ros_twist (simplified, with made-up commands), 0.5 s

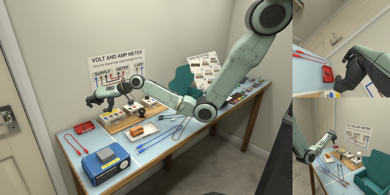R 654 376 140, 45 24 -86, 48 74 46, 34, tips 21 19 134, 21 93 135, 8 52 90, -13 49 79. Base. Camera -93 727 572, 66 -62 -43, -69 -72 -2

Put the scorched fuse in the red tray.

twist: {linear: {x: -0.033, y: -0.023, z: 0.023}, angular: {x: 0.10, y: -0.02, z: -0.02}}
gripper: {position: 0.034}
thumb: {thumb_x: 0.000, thumb_y: 0.000, thumb_z: 0.000}
index: {index_x: 0.000, index_y: 0.000, index_z: 0.000}
middle: {middle_x: 0.000, middle_y: 0.000, middle_z: 0.000}
ring: {ring_x: 0.000, ring_y: 0.000, ring_z: 0.000}
cmd_vel: {linear: {x: 0.000, y: 0.000}, angular: {z: 0.000}}
